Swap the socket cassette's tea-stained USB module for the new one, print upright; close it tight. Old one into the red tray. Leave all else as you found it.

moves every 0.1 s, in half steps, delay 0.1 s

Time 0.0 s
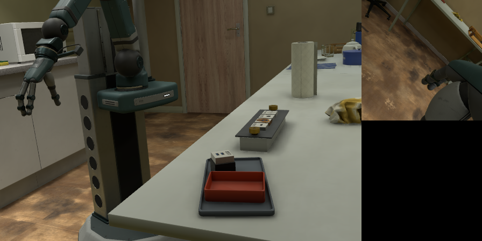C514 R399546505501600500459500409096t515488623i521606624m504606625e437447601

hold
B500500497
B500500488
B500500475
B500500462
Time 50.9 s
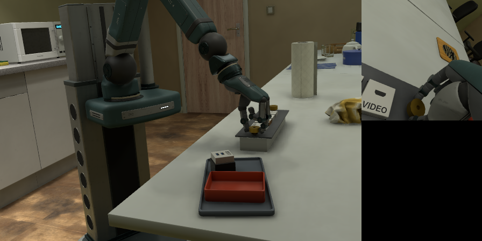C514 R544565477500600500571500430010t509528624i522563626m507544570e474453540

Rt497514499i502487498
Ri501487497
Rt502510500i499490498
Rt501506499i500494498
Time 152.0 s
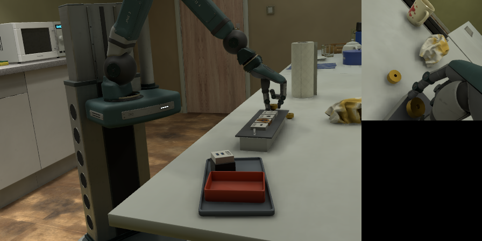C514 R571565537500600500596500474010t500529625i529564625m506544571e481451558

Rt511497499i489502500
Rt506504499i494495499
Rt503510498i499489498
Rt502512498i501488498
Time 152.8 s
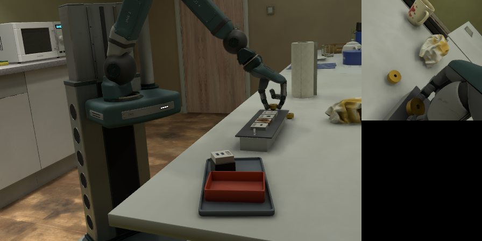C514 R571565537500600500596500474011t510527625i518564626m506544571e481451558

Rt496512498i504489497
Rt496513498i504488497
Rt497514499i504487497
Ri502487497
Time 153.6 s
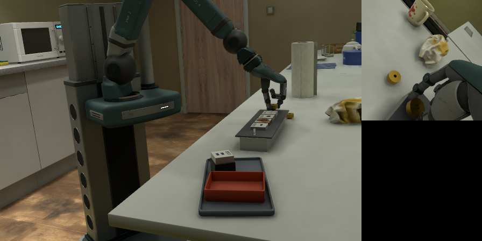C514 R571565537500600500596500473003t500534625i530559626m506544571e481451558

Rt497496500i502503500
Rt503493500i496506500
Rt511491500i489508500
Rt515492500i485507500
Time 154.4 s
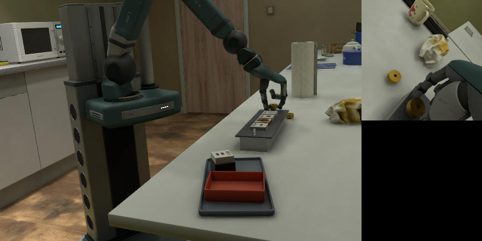C514 R571565537500600500596500474015t508526625i522568626m506544573e481451558

hold
Ri498501500
Rt501506500i499497500
Rt501505500
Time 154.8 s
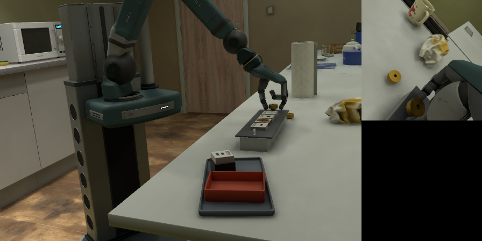C514 R571565537500600500596500474016t515525624i515569625m506544574e481451558

Rt501505500i500496500
Rt500499500i500496500
Ri500496500
Ri500495500
Rt500505499i500498499
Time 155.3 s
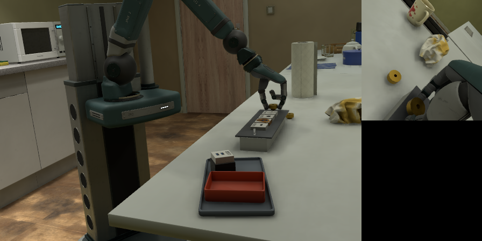C514 R571565537500600500596500474014t515525625i515565626m506544574e481451558

Rt501510498i501495498m500500498
R500498500t501511498i501494498m500500497
R500490500
R500482500m500500497
R500476500t501508498m500500497
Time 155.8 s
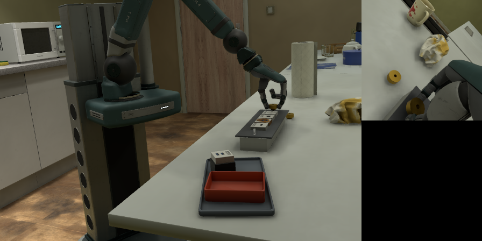C514 R571564537499600500596501474012t515527625i515565625m507544571e480451558

R500472500m500500497
R500468500
R500480500m500500497
R500490500t500502500i500498500m500500497
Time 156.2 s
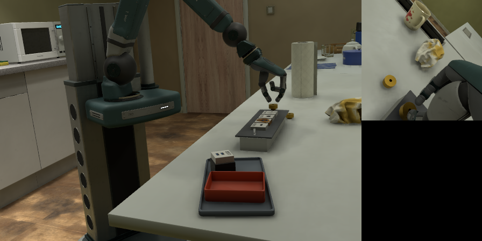C514 R571558537500600500596500474002t516535623i516559624m507544568e476450559

Rt499499502i499501502m500500507
Rt499499502
Rt499501501i500499501
Rt500504500i501495500
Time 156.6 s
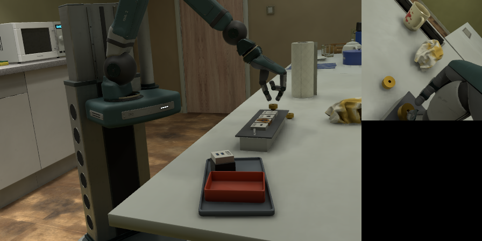C514 R571558537500600500596500474003t515534624i516560626m507543574e476450559

Rt500505500i501494500
Rt500504500i501495500
Rt500495500i500501500
Rt500482500i499519500
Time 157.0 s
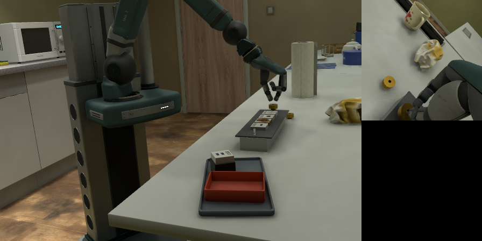C514 R571558537500600500596500474000t515538624i517554626m507544574e476450559

Rt500480500i499521500
hold
hold
Rt500498500
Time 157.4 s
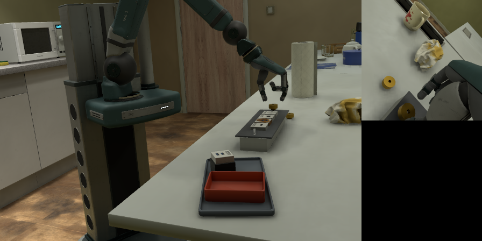C514 R571558537500600500596500474025t515519624i516575626m507544574e476450559

hold
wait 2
R500512500
R500524500
R498534499
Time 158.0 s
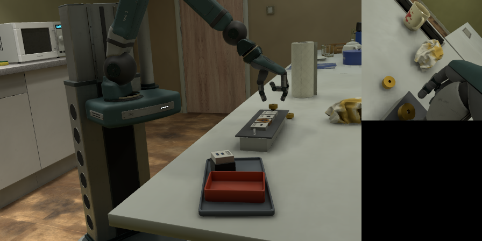C514 R571559537500600500596500474026t515518624i516575626m507544574e478450559

R498532499
R498520499
R500508500
hold
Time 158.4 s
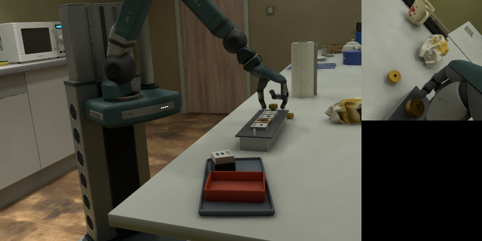C514 R571565537500600500596500474026t515518624i516575626m507544574e481451558

hold
Rt500506500i500495500
hold
Rt500506500i500494500
Rt500505500i500494500
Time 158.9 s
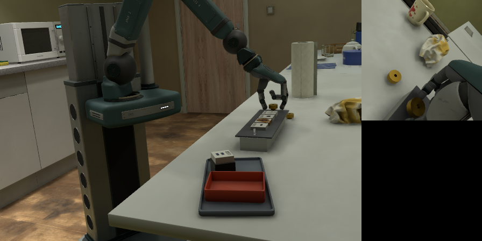C514 R571565537500600500596500474018t515524624i516571626m507544574e481451558

Rt500504500i500494500
Rt500504500i500494500
Rt500499500i500494500
Rt500502499i500497499
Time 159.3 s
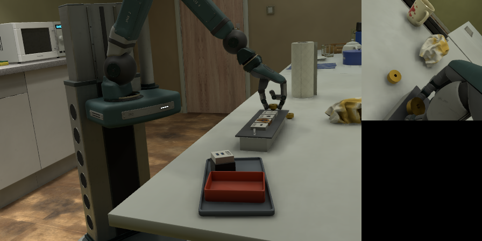C514 R571565537500600500596500474014t515525625i515565626m507544574e480451558

Rt500507498i500493498m500500498
Rt501510498i501492497m500500497
hold
Rm500500497
Rt500508498i501492498m500500497
Rm500500497
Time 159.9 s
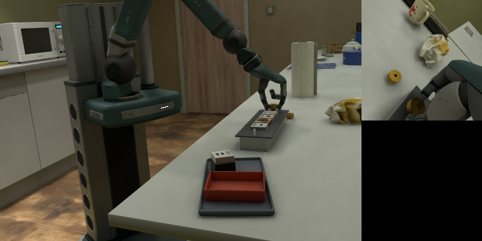C514 R571565537500600500596500474012t515527624i515565625m507544570e481451558

hold
Rm500500497
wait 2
Rm500500497
hold
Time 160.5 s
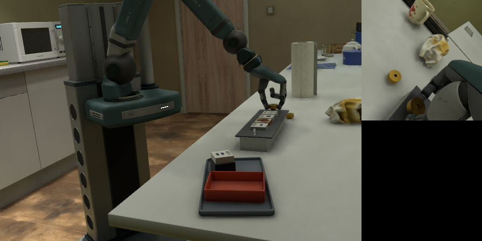C514 R571565537500600500596500474012t515527624i515565625m507544566e481451558

hold
Rm500501498
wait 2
Rt501504499i501496499m500499502
Rt500496500i500504500m500499503
Rt500495500i500505500m500499504
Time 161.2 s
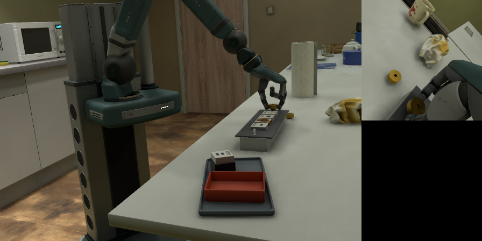C514 R571565537500600500596500474013t515526624i515566625m507544565e481451558

hold
Rm500500502
Rm500500502
Rt500501500i500499500
Rt500504500i500495500m500500502
Rt501510499i501490499
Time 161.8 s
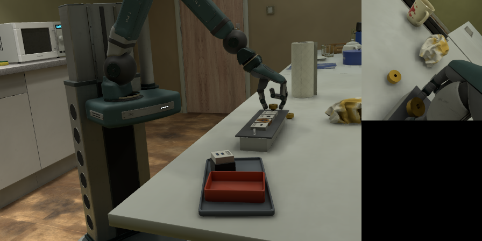C514 R571565537500600500596500474019t515523624i515569625m507544568e480451558

Rt501513498i501488498
Rt498511498i501489498
Ri502490498m500500501
Rt497510498i504490497
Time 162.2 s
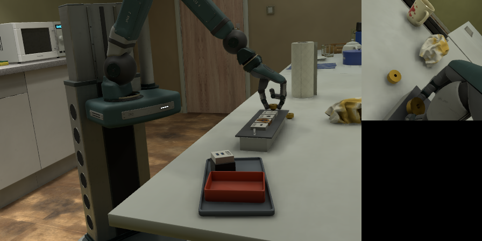C514 R571565537500600500596500474012t515527624i515565626m507544570e480451558

Rt496511498i505490497
Rt495512498i505489497
Rt496513498i505488497
Rt497513498i504488497
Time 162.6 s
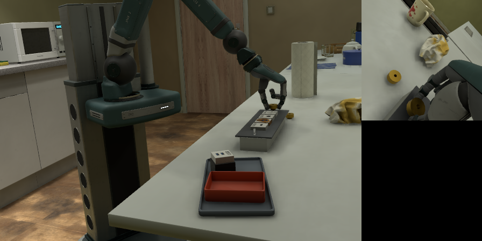C514 R571565537500600500596500474010t508529624i521564626m507544570e480451558

Rt499513498i502487497
Ri500488497
Rt497502500i503497500
Rt496499501i504500500
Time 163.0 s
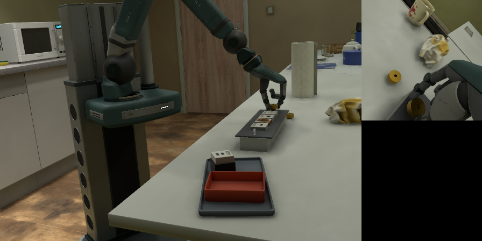C514 R571565537500600500596500474003t502534624i529560626m507544570e480451558

Rt495497501i503502500
Rt500495500i499505500
Rt507493500i493507500
Rt514492500i487508500m500500501
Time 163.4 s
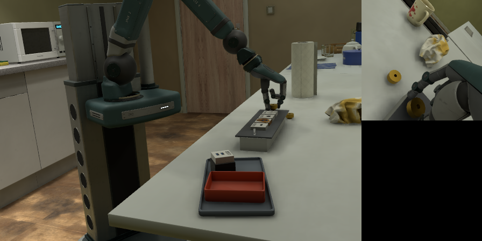C514 R571565537500600500596500474008t499530625i531563626m507544570e480451558

Rt515493500i486506500
Rt511499499i490500499
Rt505506499i495493499
Rt502511498i499488498
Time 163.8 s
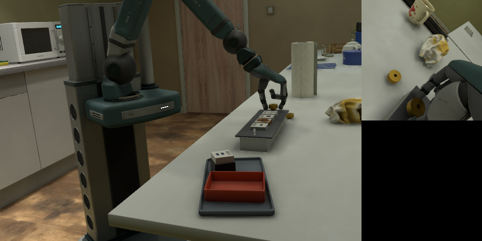C514 R571565537500600500596500474016t514524624i516568625m507544571e480451558

Rt499511498i501488498
hold
Rt498510498i502490498
Rt498510498i503490498
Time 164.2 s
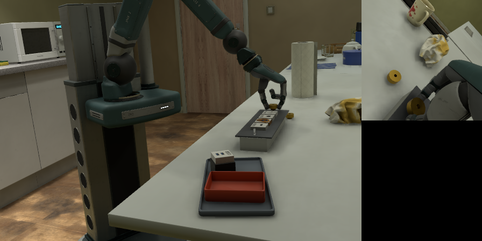C514 R571565537500600500596500474012t514527624i515564625m507544571e480451558

Rt498510498i504490497
Rt498511498i504490497
Rt498511498
Ri502490497
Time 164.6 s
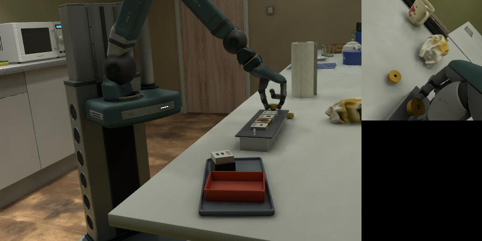C514 R571565537500600500596500474010t509528624i520564626m507544571e480451558

Rt500511498
Rt499501500i502499500
Rt498498500i502502500
Rt498496500i503504500
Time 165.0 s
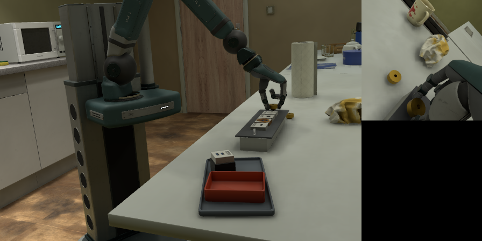C514 R571565537500600500596500474010t507529624i523564626m507544571e480451558

Rt499496500i501503500
Rt503496500i498503500
Rt507497500i494503500
Rt509498500i492502500
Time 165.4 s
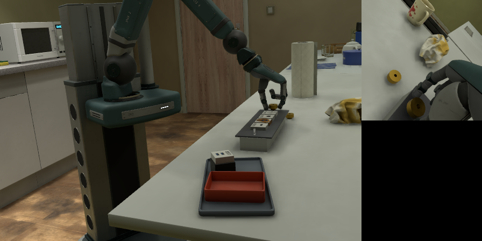C514 R571565537500600500596500474017t508524624i522568626m507544571e480451558

Rt507500500i493500500
Rt504504499i496495499
Rt502510498i499490498
Rt501512498i501488498
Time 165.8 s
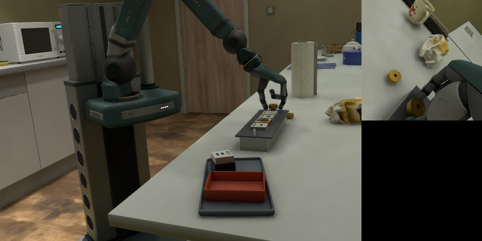C514 R571565537500600500596500474013t515526624i515566625m507544571e480451558

Rt499510498i502490498
Ri502490498
Rt499509498
Rt499509498
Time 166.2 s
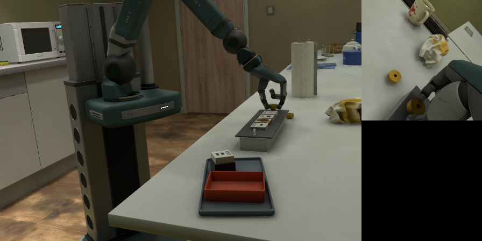C514 R571565537500600500596500474012t514527624i516565625m507544571e480451558

hold
hold
Ri502490497
Rt500510498
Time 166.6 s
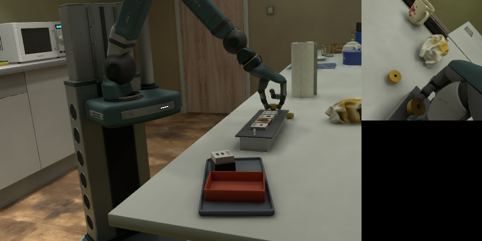C514 R571565537500600500596500474012t513527624i516564626m507544571e480451558

hold
Rt502508499i501493498
Rt501501500i500499499
Rt500496500i500505500
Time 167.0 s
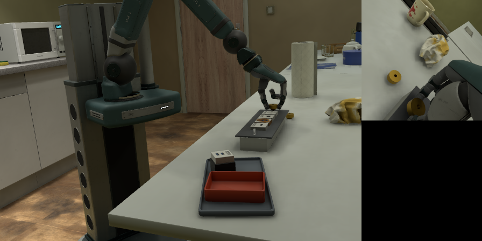C514 R571565537500600500596500474012t512527624i518564625m507544571e480451558

Rt500496500
Rt501496500
Rt502498500i498502500
Rt503499500
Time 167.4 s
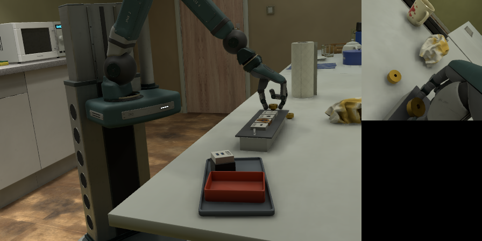C514 R571565537500600500596500474018t513523624i517569625m507544571e480451558

Rt499500500i501500500
Rt500501500i500501500m500500501
Rt501500500i499501500m499500503
hold
Rt502505500i499496500
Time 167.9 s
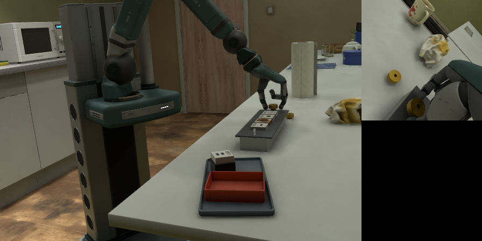C514 R571565537500600500596500474019t515523624i516570625m506544574e480451558

hold
Rt500504500
Rt500501500i500495500
Rt500499500i499500500
Rt500504499i500496499
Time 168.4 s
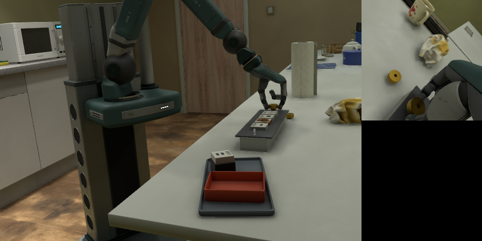C514 R571565537500600500596500474014t515526624i515566626m506544574e480451558

Rt501508498i501493498m500500497
hold
R500498500t501508498i501493498m500500497
R500490500m500500497
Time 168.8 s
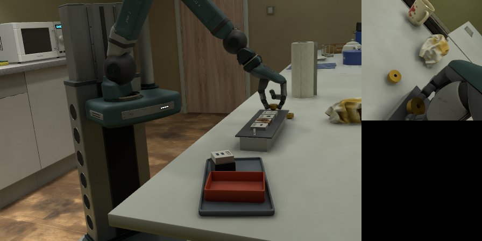C514 R571565537500600500596500474012t515528624i516566625m506544571e480451558

R500484500t500507499m500500497
R500480500m500500497
R500478500
R500476500m500500497
